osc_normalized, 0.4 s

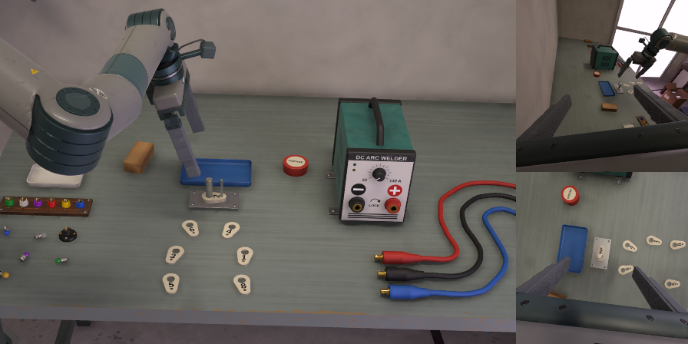R 489 -521 142, 24 -16 -96, -75 -66 -7, 128. L 508 -62 313, 32 -87 -37, -82 -45 34, 128. Camera -372 -1409 964, 62 53 -58, 66 -75 3

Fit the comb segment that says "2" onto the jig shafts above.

done
